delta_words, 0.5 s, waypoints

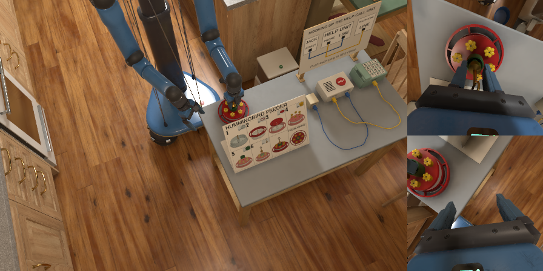R -145 1586 816, 43 88 -19, -40 0 -92, 94. L 44 1603 913, 0 100 0, 87 0 50, 37. Base. Camera 1690, -7 91 42, 100 7 0

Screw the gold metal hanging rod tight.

R right 0 L left 1 ccw 63 B500500500
